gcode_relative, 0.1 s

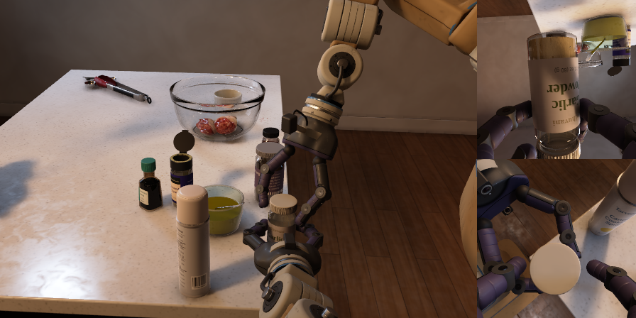R 362 -178 158, 33 39 -86, 76 -65 0, 59, tips 0 -38 146, 0 38 146. L 363 -173 126, 6 -99 -15, 100 6 3, 37, tips 0 27 146, 0 -27 146. Camera 386 535 581, 6 -90 -43, -100 -7 1

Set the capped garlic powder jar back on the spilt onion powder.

T1 G91 G1 X-0.8 Y-0.9 Z-0.3 A0.0 B0.0 C0.0 S52.7
T1 M100 (thumb) 0.0 5.4 -0.3
T1 M100 (index) 0.0 -5.9 0.0
T2 G91 G1 X0.0 Y0.0 Z0.0 A0.0 B0.0 C0.0 S22.1
